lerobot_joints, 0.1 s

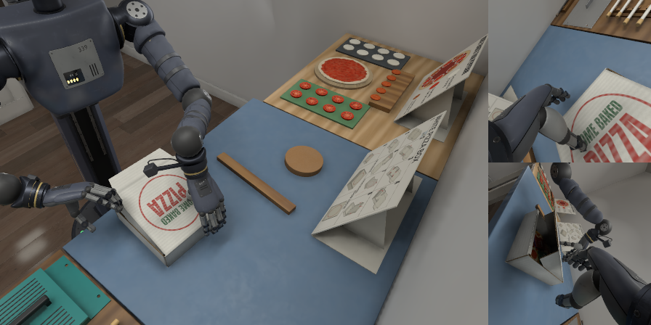R joints 3 29 3 124 71 -63 -66, 491 -176 121, 63 23 -75, 16 90 40, 69, tips 15 5 125, 21 90 126, 4 89 125, -12 89 122, -28 92 108. L joints 56 4 -44 73 29 -93 30, 623 15 79, -23 5 -97, -95 18 24, 95, tips 15 8 124, 21 -101 126, 4 -101 125, -13 -101 121, -28 -101 104. Torso joints 719. Base. Camera 1062 -278 821, -48 50 -72, 70 71 3
{"right_j1.pos": 3.1, "right_j2.pos": 28.9, "right_j3.pos": 2.7, "right_j4.pos": 124.5, "right_j5.pos": 70.9, "right_j6.pos": -63.4, "right_j7.pos": -65.6, "right_grip.pos": 72, "right_thumb_x.pos": 14.9, "right_thumb_y.pos": 5.1, "right_thumb_z.pos": 124.9, "right_index_x.pos": 20.7, "right_index_y.pos": 89.5, "right_index_z.pos": 126.0, "right_middle_x.pos": 4.0, "right_middle_y.pos": 89.0, "right_middle_z.pos": 125.4, "right_ring_x.pos": -12.3, "right_ring_y.pos": 88.9, "right_ring_z.pos": 121.9, "right_little_x.pos": -27.6, "right_little_y.pos": 92.3, "right_little_z.pos": 108.0, "left_j1.pos": 56.3, "left_j2.pos": 4.0, "left_j3.pos": -44.2, "left_j4.pos": 73.1, "left_j5.pos": 28.6, "left_j6.pos": -92.8, "left_j7.pos": 30.5, "left_grip.pos": 99, "left_thumb_x.pos": 14.8, "left_thumb_y.pos": 8.3, "left_thumb_z.pos": 124.1, "left_index_x.pos": 21.1, "left_index_y.pos": -101.2, "left_index_z.pos": 125.6, "left_middle_x.pos": 3.9, "left_middle_y.pos": -101.5, "left_middle_z.pos": 125.3, "left_ring_x.pos": -13.0, "left_ring_y.pos": -101.2, "left_ring_z.pos": 121.5, "left_little_x.pos": -28.2, "left_little_y.pos": -100.7, "left_little_z.pos": 104.3, "t1.pos": 719.3, "forward.pos": 0.0, "left.pos": 0.0, "turn_left.pos": 0.0}

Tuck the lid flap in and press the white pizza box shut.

{"right_j1.pos": 5.8, "right_j2.pos": 25.4, "right_j3.pos": -0.1, "right_j4.pos": 125.9, "right_j5.pos": 64.6, "right_j6.pos": -65.6, "right_j7.pos": -52.3, "right_grip.pos": 97, "right_thumb_x.pos": 14.9, "right_thumb_y.pos": -7.5, "right_thumb_z.pos": 124.6, "right_index_x.pos": 20.7, "right_index_y.pos": 99.9, "right_index_z.pos": 125.3, "right_middle_x.pos": 4.0, "right_middle_y.pos": 101.4, "right_middle_z.pos": 125.2, "right_ring_x.pos": -12.3, "right_ring_y.pos": 100.6, "right_ring_z.pos": 121.9, "right_little_x.pos": -28.4, "right_little_y.pos": 100.7, "right_little_z.pos": 104.5, "left_j1.pos": 55.5, "left_j2.pos": 4.3, "left_j3.pos": -44.4, "left_j4.pos": 73.7, "left_j5.pos": 28.2, "left_j6.pos": -92.3, "left_j7.pos": 30.8, "left_grip.pos": 98, "left_thumb_x.pos": 15.0, "left_thumb_y.pos": 7.0, "left_thumb_z.pos": 124.3, "left_index_x.pos": 21.0, "left_index_y.pos": -101.1, "left_index_z.pos": 125.6, "left_middle_x.pos": 4.0, "left_middle_y.pos": -101.0, "left_middle_z.pos": 125.3, "left_ring_x.pos": -12.9, "left_ring_y.pos": -100.8, "left_ring_z.pos": 121.4, "left_little_x.pos": -28.4, "left_little_y.pos": -101.4, "left_little_z.pos": 104.3, "t1.pos": 719.2, "forward.pos": 0.0, "left.pos": 0.0, "turn_left.pos": 0.0}
